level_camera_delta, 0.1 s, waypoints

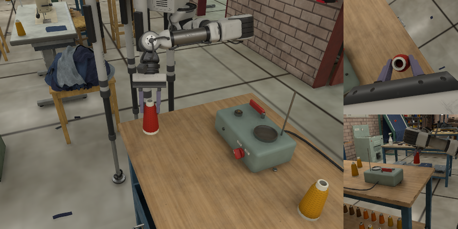R -71 528 744, 1 86 -51, -100 0 -2, 43. Camera 671, 0 59 80, 100 0 0

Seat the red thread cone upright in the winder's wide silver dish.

R618461478500485499490
